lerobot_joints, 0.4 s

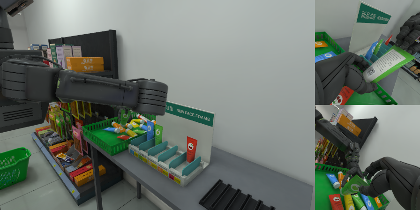R joints 80 43 -102 108 10 -10 81, 520 11 239, 18 54 -82, 58 61 53, 24, tips 13 21 104, 20 58 105, 6 57 105, -8 34 55, -18 32 50. L joints 57 33 -69 64 123 -59 -3, 540 69 155, -58 -63 -52, -80 57 21, 33, tips 13 -16 104, 20 -62 105, 5 -61 105, -8 -34 48, -18 -34 44. Torso joints 828. Base. Camera -7 -740 535, 69 67 -28, 70 -71 1
{"right_j1.pos": 79.6, "right_j2.pos": 43.1, "right_j3.pos": -102.3, "right_j4.pos": 108.4, "right_j5.pos": 10.2, "right_j6.pos": -9.9, "right_j7.pos": 81.5, "right_grip.pos": 29, "right_thumb_x.pos": 12.6, "right_thumb_y.pos": 21.2, "right_thumb_z.pos": 104.2, "right_index_x.pos": 20.3, "right_index_y.pos": 57.8, "right_index_z.pos": 104.9, "right_middle_x.pos": 5.6, "right_middle_y.pos": 56.9, "right_middle_z.pos": 105.1, "right_ring_x.pos": -8.4, "right_ring_y.pos": 33.6, "right_ring_z.pos": 55.3, "right_little_x.pos": -17.7, "right_little_y.pos": 32.4, "right_little_z.pos": 50.4, "left_j1.pos": 56.5, "left_j2.pos": 32.8, "left_j3.pos": -69.4, "left_j4.pos": 64.0, "left_j5.pos": 122.9, "left_j6.pos": -59.3, "left_j7.pos": -3.2, "left_grip.pos": 41, "left_thumb_x.pos": 12.6, "left_thumb_y.pos": -16.1, "left_thumb_z.pos": 104.3, "left_index_x.pos": 19.7, "left_index_y.pos": -62.2, "left_index_z.pos": 105.3, "left_middle_x.pos": 5.1, "left_middle_y.pos": -61.0, "left_middle_z.pos": 105.1, "left_ring_x.pos": -8.2, "left_ring_y.pos": -34.2, "left_ring_z.pos": 48.1, "left_little_x.pos": -18.1, "left_little_y.pos": -33.9, "left_little_z.pos": 43.6, "t1.pos": 827.7, "forward.pos": 0.0, "left.pos": 0.0, "turn_left.pos": 0.0}

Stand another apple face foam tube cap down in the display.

{"right_j1.pos": 76.1, "right_j2.pos": 41.3, "right_j3.pos": -100.2, "right_j4.pos": 106.5, "right_j5.pos": 8.6, "right_j6.pos": -10.3, "right_j7.pos": 80.9, "right_grip.pos": 15, "right_thumb_x.pos": 12.6, "right_thumb_y.pos": 26.1, "right_thumb_z.pos": 104.2, "right_index_x.pos": 20.3, "right_index_y.pos": 51.3, "right_index_z.pos": 105.0, "right_middle_x.pos": 5.6, "right_middle_y.pos": 48.8, "right_middle_z.pos": 105.2, "right_ring_x.pos": -8.4, "right_ring_y.pos": 34.1, "right_ring_z.pos": 55.1, "right_little_x.pos": -17.4, "right_little_y.pos": 32.4, "right_little_z.pos": 50.4, "left_j1.pos": 56.5, "left_j2.pos": 32.8, "left_j3.pos": -69.4, "left_j4.pos": 64.1, "left_j5.pos": 122.9, "left_j6.pos": -59.3, "left_j7.pos": -3.1, "left_grip.pos": 23, "left_thumb_x.pos": 14.7, "left_thumb_y.pos": -37.6, "left_thumb_z.pos": 99.4, "left_index_x.pos": 18.7, "left_index_y.pos": -51.1, "left_index_z.pos": 103.1, "left_middle_x.pos": 4.5, "left_middle_y.pos": -51.1, "left_middle_z.pos": 102.0, "left_ring_x.pos": -8.2, "left_ring_y.pos": -34.3, "left_ring_z.pos": 47.9, "left_little_x.pos": -17.8, "left_little_y.pos": -33.9, "left_little_z.pos": 43.6, "t1.pos": 827.7, "forward.pos": 0.0, "left.pos": 0.0, "turn_left.pos": 0.0}
